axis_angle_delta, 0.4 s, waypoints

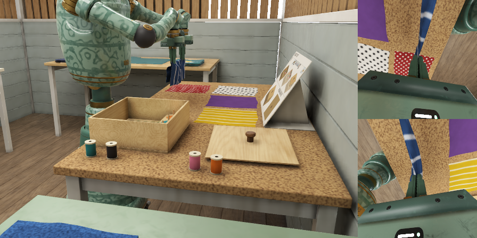R 371 61 1012, 2 0 -100, 100 -2 2, 2. L 376 239 1012, 0 1 -100, -100 2 0, 2. Base. Camera 796 -1511 1202, -23 93 -29, 97 24 0

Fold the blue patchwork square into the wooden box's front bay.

right position: 0.2 0.0 3.0; rotation: -0.04 0.06 1.00 1.1; gripper: 0.2
left position: -0.1 0.0 3.0; rotation: -0.04 -0.03 1.00 1.1; gripper: 0.1
base: 0.0 0.0 0.0
